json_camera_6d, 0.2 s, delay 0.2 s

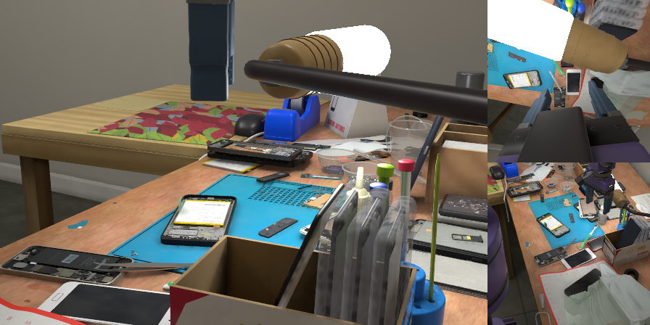R -25 -72 504, -1 96 28, -4 28 -96, 74. Camera 294, 1 -96 -28
{"arm": {"position": [-0.025, -0.072, 0.504], "rotation": [0.999, 0.020, -0.031, -0.035, 0.281, -0.959], "gripper": 0.074}}

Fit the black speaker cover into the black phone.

{"arm": {"position": [-0.038, -0.053, 0.602], "rotation": [0.969, -0.063, 0.240, 0.248, 0.272, -0.930], "gripper": 0.055}}
